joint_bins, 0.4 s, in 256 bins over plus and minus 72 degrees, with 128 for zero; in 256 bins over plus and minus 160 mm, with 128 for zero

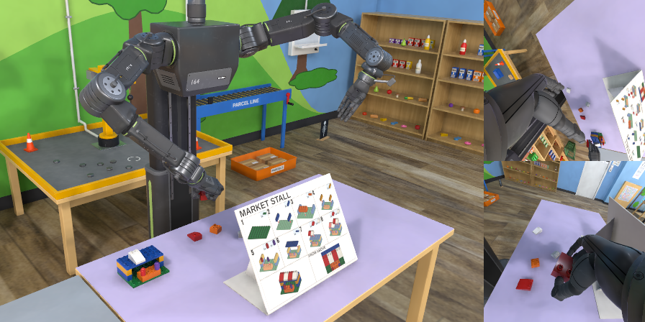R joints 72 58 -123 106 126 -27 -52, 318 -169 201, -41 13 -91, 36 93 -3, 28, tips 13 13 91, 13 68 91, 6 38 53, -8 35 49, -17 29 50. L joints 122 51 -146 80 141 -81 120, 496 310 442, 2 -80 -60, 53 -50 69, 81, tips 13 10 103, 18 -89 104, 3 -90 105, -11 -90 102, -24 -88 86. Torso joints 915. Base. Camera 1355 -1003 865, -67 64 -37, 68 73 3

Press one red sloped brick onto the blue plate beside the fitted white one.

109 147 140 124 150 137 109 41 128 128 128 128 128 128 128 128 128 128 128 128 128 128 128 128 128 128 128 128 128 128 255 128 128 128 128 128 128 128 128 128 128 128 128 128 128 128 128 128 128 128
